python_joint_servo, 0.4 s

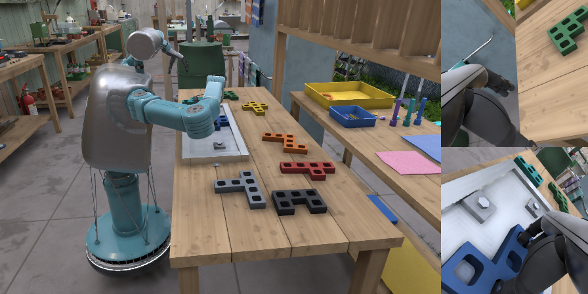R joints 113 66 -81 131 104 -63 -14, 440 -165 884, 6 -3 -100, 22 98 -1, 41, tips 15 9 125, 15 86 125, 6 45 63. L joints 143 99 -82 123 88 -97 31, 418 460 992, 0 0 -100, -98 -17 0, 96, tips 15 12 123, 21 -106 124, 4 -106 125. Torso joints 122. Base. Camera 58 -1370 1380, 29 85 -44, 94 -33 -1
right.servo_j([1.975, 1.149, -1.414, 2.282, 1.822, -1.092, -0.236])
right.gripper.move(0.041)
right.move_thumb(0.015, 0.009, 0.125)
right.move_index(0.015, 0.086, 0.125)
right.move_middle(0.006, 0.045, 0.063)
left.servo_j([2.500, 1.732, -1.436, 2.149, 1.534, -1.698, 0.548])
left.gripper.move(0.096)
left.move_thumb(0.015, 0.012, 0.123)
left.move_index(0.021, -0.106, 0.124)
left.move_middle(0.004, -0.106, 0.125)
torso.move(0.122)
base.move(0.000, 0.000, 0.000)

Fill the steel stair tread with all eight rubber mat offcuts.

right.servo_j([1.976, 1.148, -1.414, 2.283, 1.821, -1.093, -0.235])
right.gripper.move(0.051)
right.move_thumb(0.015, 0.001, 0.125)
right.move_index(0.016, 0.093, 0.125)
right.move_middle(0.006, 0.044, 0.069)
